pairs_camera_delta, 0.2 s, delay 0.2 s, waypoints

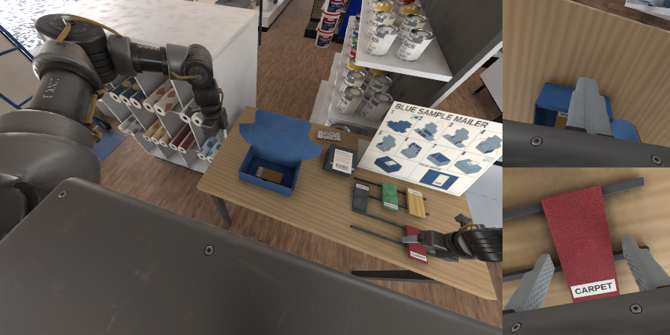R 603 276 602, 5 42 91, 93 31 -19, 75. L -128 -116 686, 5 55 84, 33 -80 50, 0. Base. Camera 684, 0 -53 -85

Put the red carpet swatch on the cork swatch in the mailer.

R: position x=-1 y=+0 z=+1 rotation rx=+0.1 ry=+0.1 rz=+0.0 grip=-35 | L: position x=+0 y=+0 z=+0 grip=+1 | base forward=+0 left=+0 turn_left=+0.0
